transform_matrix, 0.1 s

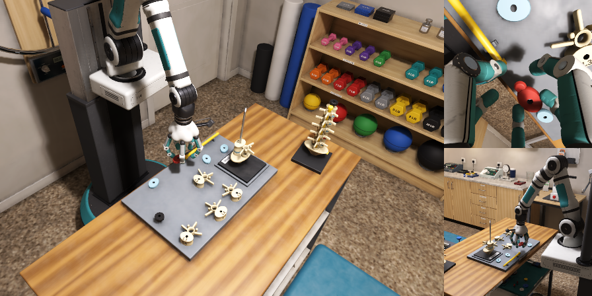R 422 -105 93, 0 1 -100, -4 -100 -1, 61, tips 0 -36 146, 34 -11 147, 23 33 148, -23 32 148, -34 -11 146. Base. Camera 943 -790 921, -35 65 -68, 84 54 8
matrix: 0.999 -0.042 0.003 0.422 -0.042 -0.999 0.010 -0.105 0.003 -0.010 -1.000 0.093; gripper: 0.061; thumb: 0.000 -0.036 0.146; index: 0.034 -0.011 0.147; middle: 0.023 0.033 0.148; ring: -0.023 0.032 0.148; little: -0.034 -0.011 0.146
base: 0.000 0.000 0.000

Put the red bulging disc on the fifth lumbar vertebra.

matrix: 0.970 0.245 -0.002 0.428 0.245 -0.970 0.008 -0.090 0.000 -0.008 -1.000 0.122; gripper: 0.059; thumb: 0.000 -0.037 0.146; index: 0.035 -0.011 0.147; middle: 0.020 0.033 0.148; ring: -0.020 0.032 0.147; little: -0.035 -0.011 0.147
